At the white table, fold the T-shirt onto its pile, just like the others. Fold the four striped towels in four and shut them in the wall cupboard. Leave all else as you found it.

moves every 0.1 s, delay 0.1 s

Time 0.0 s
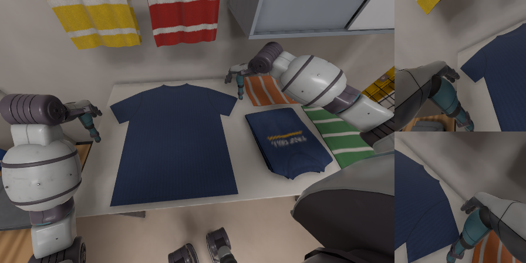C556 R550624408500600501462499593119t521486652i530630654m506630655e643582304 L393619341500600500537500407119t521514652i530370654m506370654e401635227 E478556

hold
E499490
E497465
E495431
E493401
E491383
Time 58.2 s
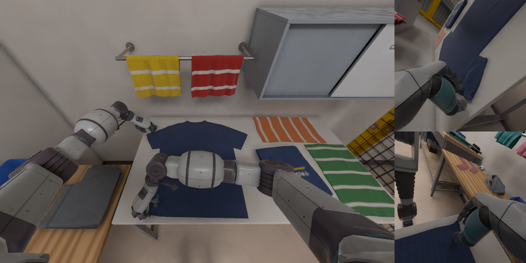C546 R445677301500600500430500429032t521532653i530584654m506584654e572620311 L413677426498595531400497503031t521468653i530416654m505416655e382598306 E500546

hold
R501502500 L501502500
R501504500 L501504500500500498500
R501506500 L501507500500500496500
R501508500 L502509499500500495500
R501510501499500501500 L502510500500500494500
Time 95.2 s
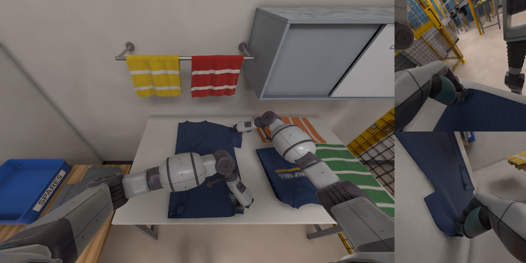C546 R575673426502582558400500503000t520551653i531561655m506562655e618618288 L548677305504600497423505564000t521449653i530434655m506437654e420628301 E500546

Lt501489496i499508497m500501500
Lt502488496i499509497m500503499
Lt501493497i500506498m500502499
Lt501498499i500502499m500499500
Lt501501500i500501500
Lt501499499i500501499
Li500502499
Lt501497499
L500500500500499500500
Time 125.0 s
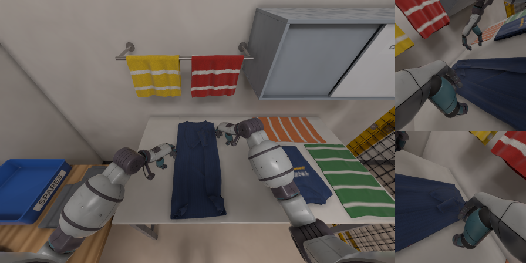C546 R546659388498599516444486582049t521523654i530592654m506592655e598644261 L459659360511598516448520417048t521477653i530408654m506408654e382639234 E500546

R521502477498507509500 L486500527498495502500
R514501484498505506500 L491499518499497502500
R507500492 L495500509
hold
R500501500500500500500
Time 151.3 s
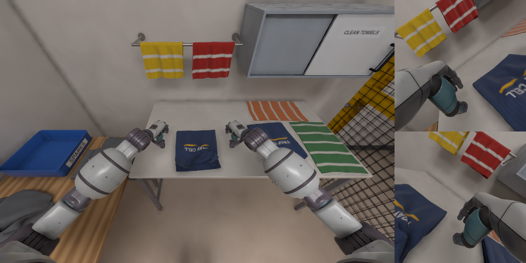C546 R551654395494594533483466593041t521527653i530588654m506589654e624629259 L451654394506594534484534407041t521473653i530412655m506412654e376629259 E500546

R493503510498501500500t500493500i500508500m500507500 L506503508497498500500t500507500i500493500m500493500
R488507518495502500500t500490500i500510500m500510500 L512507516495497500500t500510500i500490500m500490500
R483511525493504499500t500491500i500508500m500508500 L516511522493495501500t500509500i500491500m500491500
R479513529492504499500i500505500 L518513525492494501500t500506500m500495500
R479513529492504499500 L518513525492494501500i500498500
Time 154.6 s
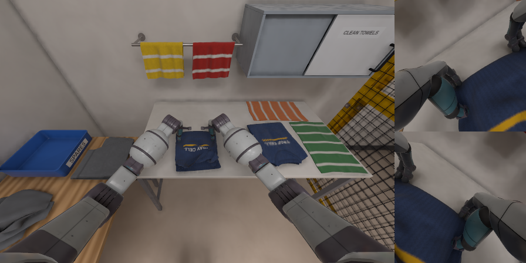C546 R526680423500600502496498600065t522516653i530601654m506601655e585631295 L470681420500600502504502400065t521484654i530399655m506399655e414633292 E500546

hold
Rt499497500 Lm501500500
Rt499497500
Rm500499499 Lt500504500i501500500
Rt499497500
Rt499497500
Lm499500500
hold
Rt499499500i500499500 Lt500501500i499501500m499501500
Rt500504500i500495500m500496500 Lt500496500i499505500m500505500
Rt500505500m500495500
Ri500495500 Lt500495500i500505500m500505500
Rt500505500i500495500m500496500 Li500505500m500505500
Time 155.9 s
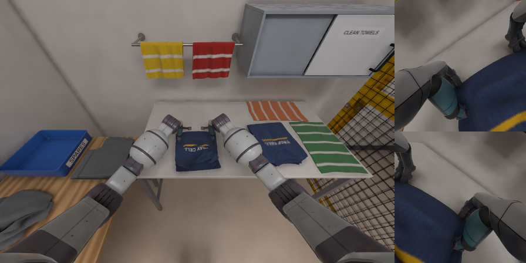C546 R526680422500600502496498600059t522517653i530596654m506597654e585631295 L470681420500600502504502400059t521483653i530404655m506403655e413633292 E500546

Ri500495500m500496500 Lt500496500i500505500m500505500
Rt500504500i500496500m500496500 Lt500495500i500506500m500505500
Rt500504500i500496500m500496500 Lt500495500i500505500m500505500
Rt500505500i500496500m500496500 Lt500495500i500506500m500505500
Ri500496500m500496500 Lt500494500i500506500m500505500
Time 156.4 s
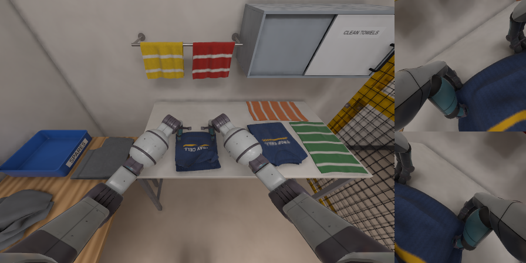C546 R526680422500600502496498600050t522520653i530590654m506591654e585631295 L470681420500600502504502400049t521481654i530411655m506411654e413633292 E500546

Rt500505500i500496500m500496500 Lt500494500i500506500m500505500
Rt500505500i500496500m500496500 Lt500493500i500506500m500505500
Rt500505500i500496500m500496500 Lt500493500i500506500m500505500
Rt500506500i500496500m500496500 Lt500493499i500506499m500505500
Ri500495500m500496500 Lt500492499i500507499m500505500
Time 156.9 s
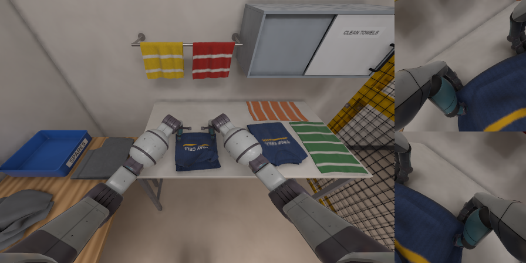C546 R526680423500600502496498600039t522525653i530584655m506584654e585631295 L470681420500600502504502400035t521475654i530421655m506420654e413633292 E500546

Rt500506500i500495500m500495500 Lt500492500i500506500m500505500
Rt500506500i500495500m500495500 Lt500497500m500505500
Rt500507500i500495500m500495500 Lt501499500i500506500m500505500
Rt500507500i500494500m500495500 Li500507499m500505500
Rt500508499i500494500m500495500 Li500507499m500505500
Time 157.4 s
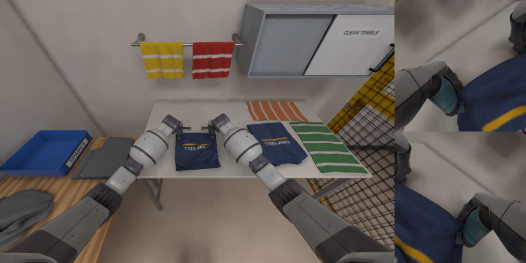C546 R526680423500600502496497600029t522529654i530578655m506578655e585631295 L470681420500600503504503400027t521474654i530427655m506426655e413633292 E500546

Rt500503499i500494500m500495500 Li500507500m500505500
Ri500493499m500495499 Li500506500m500505500
Ri500493499m500494499 Li500508499m500506499
Ri500493500m500495500 Li500506499m500506500
Ri500494500m500495500 Li500503499m500506500
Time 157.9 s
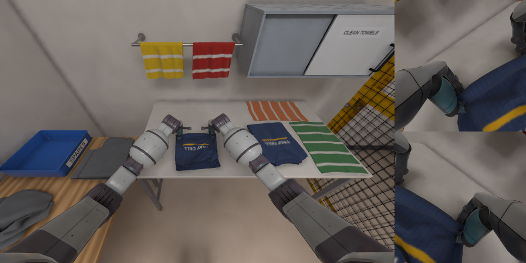C546 R526680423500600503496497600021t522530653i530570655m506571654e585631295 L470681421500600503504503400021t521475654i530434656m506432655e413633292 E500546

Ri500492499m500495500 Lm500507499
Ri500498499m500494500 Lt501483497i499510496m500504497
Rm500493499 Lt502471493i499518493m501506495
Rm500493499 Lt503460488i498524489m501509494
Rt501514498i499490497m500496497
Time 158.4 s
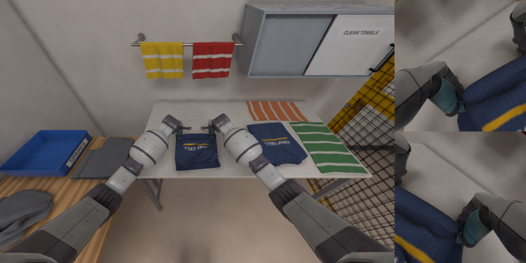C546 R526680423500600503496497600018t522529654i530568655m505566656e585631295 L470681420500600503504503400011t521469653i531439654m506437653e413633292 E500546

Rt502527493i499482493m501493495
Rt503538488i498475489m501489493 Lt504465488i497522490m501510495
Lt504464488m501511495
Ri497477490 Lm501512495
Rt503534488i497476489m502488494 Lt504462488m501512495
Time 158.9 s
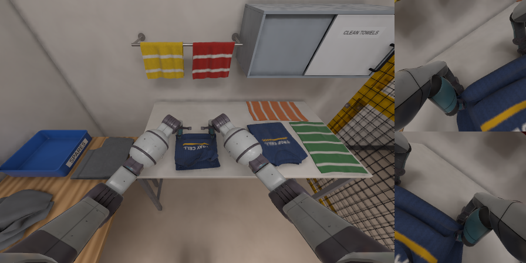C546 R526680423500600503496497600010t522534653i531564655m505564654e585631295 L470680420500600503504503400008t521468653i530441654m505438654e413633292 E500546

Rt503535488m502487494 Lm502512495
Ri497475489 Lm502512494
Rt503536488m501487494 Lt504461487
Rm501486494
R501505500t504538487
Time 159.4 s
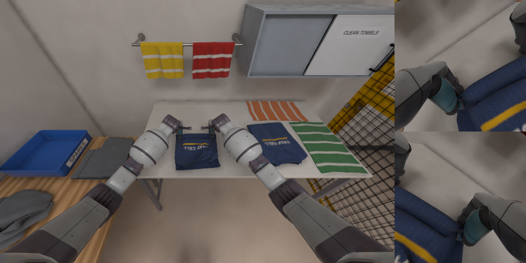C546 R526680423500600503496497600009t521533653i530563655m505563655e585631295 L470680421500600503504503400008t521468654i530441654m504439655e413633292 E500546

hold
Rt504539487
hold
hold
hold
Rt504539486 L499507500
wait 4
R501506500
hold
hold
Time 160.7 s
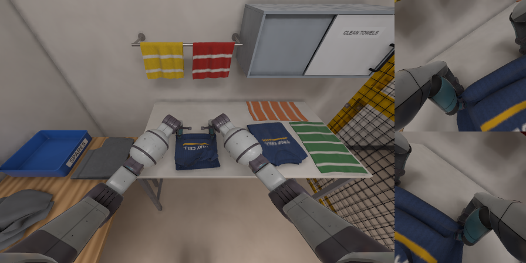C546 R526680423499600503496497600009t521534654i530563655m503563655e585631295 L470680421500600503504503400008t521468654i530441654m504439655e414633292 E500546

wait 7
R501502500 L498503500
R501498500 L498499500
R501491500501500500500 L499491500501500500500
R501482499502500500500 L499483499502500500500
R500477497503500500500 L499478497503500501500
R500477495504500500500e510497497 L500477495504500501500
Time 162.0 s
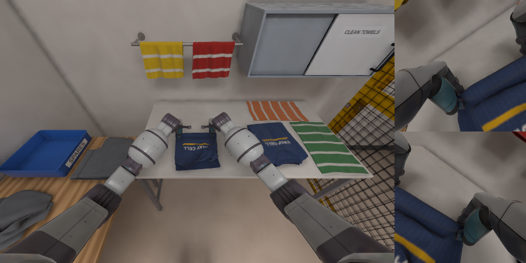C546 R526674422499600505496495600009t521534654i530563655m503562655e587631294 L470675419500600505504505400007t521467653i530440654m504439655e412632291 E500546

R500480494504500500500 L500479494504500500500
R501480494503500500500 L500480493503500500500
R500480492503500500500 L500480492503500500500
R500480491504500500500 L499480492504500500500
R500481490504500500500 L499480491504500500500
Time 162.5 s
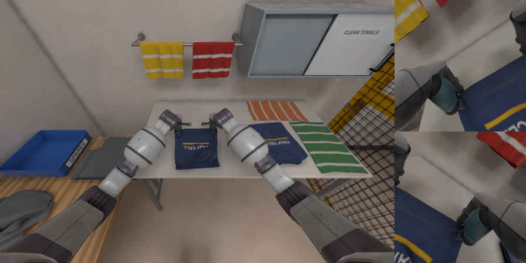C546 R526661419499599513496487599009t521534654i530563655m503563655e592631291 L470662417500599513504513401007t521467653i530440654m504438655e408633288 E500546

R500481491503500500500 L500481490503500501500e491499496
R500486493502500500500 L501487492502500501500
R500493495 L500494495501500500500
L499499498
hold
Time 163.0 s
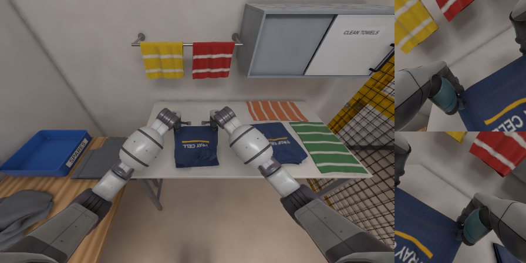C546 R526653415499599517496483598009t521534654i530563655m503563656e594631290 L470654413499598517504517402007t520467653i530440654m504438655e405633286 E500546

hold
hold
R501501499
hold
R501501499
R501502499
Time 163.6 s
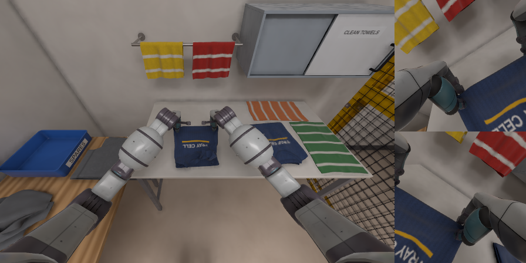C546 R527653415499599517496483598009t521534654i530563655m503563656e594631290 L470654413500598517504517402007t520467653i530440654m504438655e405633286 E500546

hold
R501501499
hold
hold
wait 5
R500496498501500500500 L500496497501500500500
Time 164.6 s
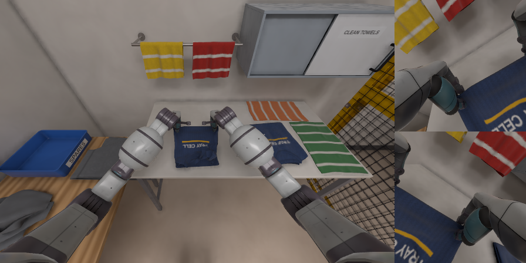C546 R527653415499599517496483598009t521534654i530563655m503563656e595631289 L470654413500599517504517402007t520467653i530440654m504438655e405633286 E500546

R500491495502500500500 L500491495502500500500
R500483490503500500500 L500483491503500500500
R500476486504500500500 L500476487504500501500
R500471485505500500500 L500471485505500501500
R501470485505500500500e512498494 L500470485505500500500
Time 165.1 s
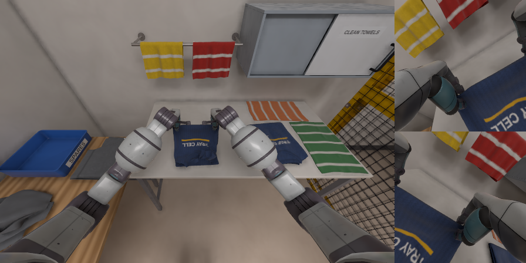C546 R527641409499597524496476597009t521534654i530563655m503563656e598632286 L470642407499597525504525403007t520467653i530440654m504438655e402633284 E500546

R501471486505500500500 L500471486505500500500
R500471487505500501500 L500471487504500500500e491497499
R500471487505500501500 L500471488504500500500e492496500
R500469488505500500500 L500469489505500501500e494496500
R500468489505500500500 L500468489505500501500e495497501
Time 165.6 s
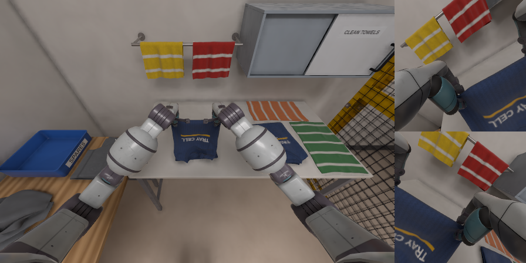C546 R527625403498594534497466594009t521534654i530563655m503563656e602631284 L470625401499594534504534406007t520467653i530440654m504438655e398632282 E500546

R500470489505500500500 L500470489505500501500e495497501
R500470489505500500500 L500471489505500500500e496497501
R500467490506500500500 L500467490506500500500e497496503
R501469491505500500500 L500469490505500500500e497496504
R501470491505500500500 L500470491505500501500e498496505
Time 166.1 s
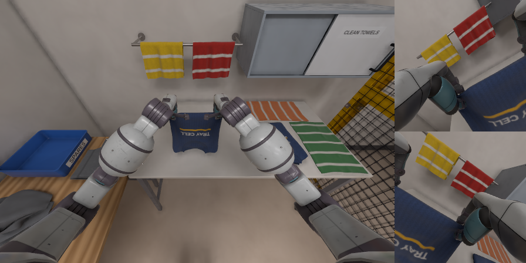C546 R527610397498591542497458591008t521534654i530563655m503563656e605629285 L470610396499591542504542409007t520466653i530440654m504438655e396630283 E500546

R500467492506500500500 L500467492506500501500e498494506
R500468492506500500500 L500468492505500500500e498494507
R500469492505500500500 L499470492505500500500e499495507
R500471493505500500500 L499471493505500500500e499495507
R500479495504500500500 L500478495504500501500e499495506
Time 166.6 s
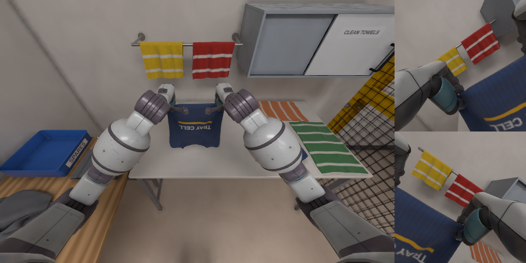C546 R527592393498586551497449586008t521534654i530563655m503563656e605626288 L470593392499586551503551414007t520466653i530440654m504438656e395628286 E500546

R500486497 L500486498
R501494500501500500500 L500494499501500500500
hold
R500500500
hold
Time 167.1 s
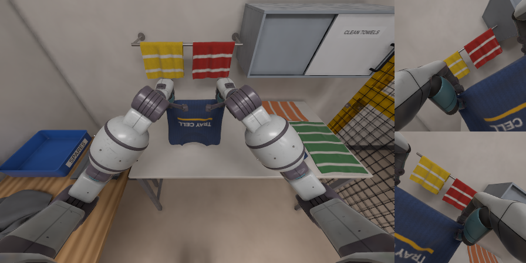C546 R527589393498585553497447585008t521535654i530563655m503563656e605626289 L470589391498585553503553415007t520466653i530440654m504437656e395627288 E500546

hold
hold
hold
hold
hold
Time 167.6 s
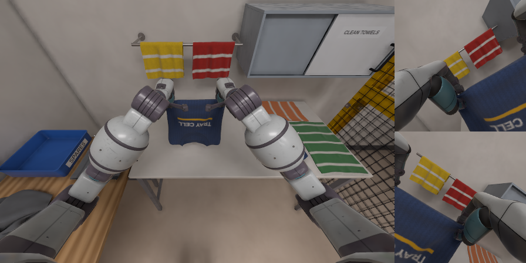C546 R527589393498585553497447585008t521535654i530563655m503563656e605626289 L470589391498585553503553415007t520466653i530440654m504437656e395627288 E500546

hold
hold
hold
hold
hold
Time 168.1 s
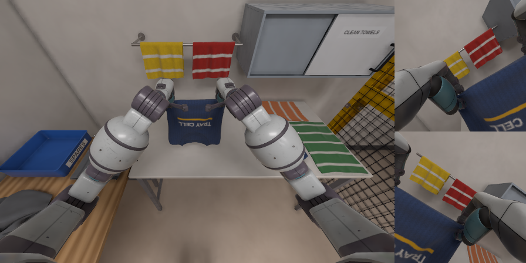C546 R527589393498585553497447585008t521535654i530563655m503563656e605626289 L470589391498585553503553415007t520466653i530440654m504437656e395627288 E500546

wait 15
B500499500
B499496500
B499494501
B498491501
B498489501
B497487501
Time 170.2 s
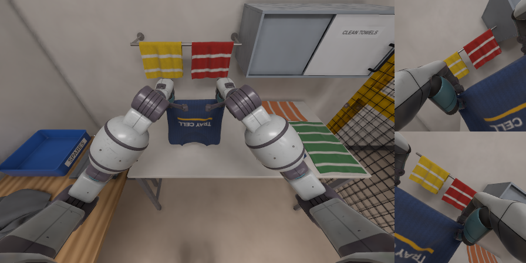C546 R527589393498585553497447585008t521535654i530563655m503563656e605626289 L470590391498585553503553415007t520466653i530440654m504437656e395627288 E500546

B497484501
B497482501
B496480501
B495478502
B495476502
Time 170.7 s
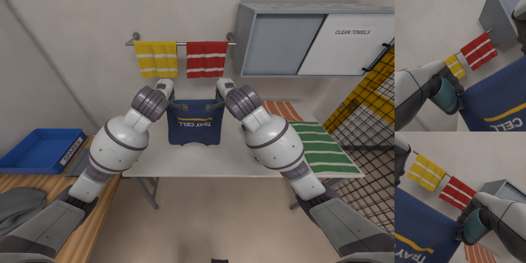C546 R527589393498585553497447585008t521535654i530563655m503563656e604626289 L470590391498585553503553415007t520466653i530440654m504437656e394627288 E500546

B495474502
B495472502
B495470502
B494469503
B493467503
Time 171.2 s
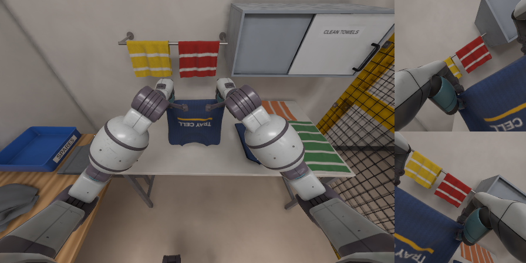C546 R527589393498585553497447585008t521535654i530563655m503563656e605626289 L470590391498585553503553415007t520466653i530440654m504437656e395627287 E500546

B493466503
B493465502
R501500500 B493464503
B493462503
B493461503
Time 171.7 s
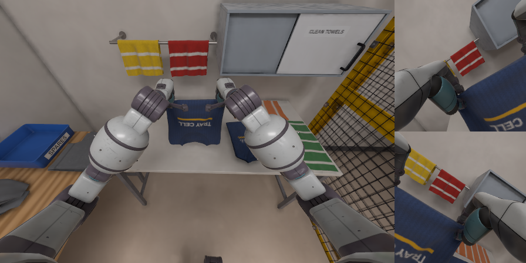C546 R527589393498585553497447585008t521535654i530563655m503563656e606626289 L470590391498585553503553415007t520466653i530440654m504437656e395627288 E500546

B492461503
B492460503
B492460503
B492460503
B492460503
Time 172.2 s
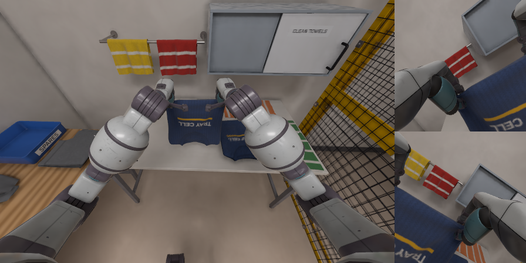C546 R527589393498585553497447585008t521535654i530563655m503563656e605626289 L470589392498585553503553415007t520466653i530440654m504437656e395627288 E500546

B493459503
B493459503
B492460503
B492461503
B492461503
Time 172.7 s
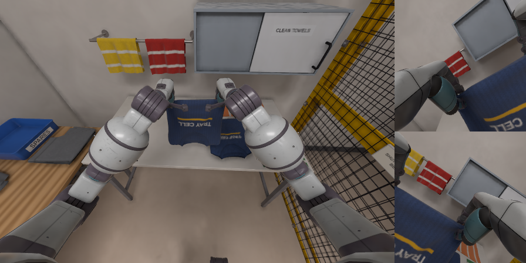C546 R527589393498585553497447585008t521535654i530563655m503563656e605626289 L470590391498585553503553415007t520466653i530440654m504437656e395627288 E500546

B493462503
B493463503
B493464503
B493465503
B493466503
